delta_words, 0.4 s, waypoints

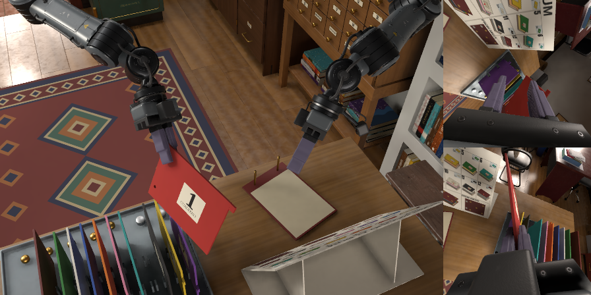R -125 744 662, 29 64 -71, -66 -40 -63, 9. L 145 751 641, -45 71 -54, -19 -67 -72, 40. Base. Camera 1081, -1 73 68, 100 2 0

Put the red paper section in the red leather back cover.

R right 80 down 3 away 17 tipnear 7 ccw 15 tipleft 17 close 9 L down 1 B500500500
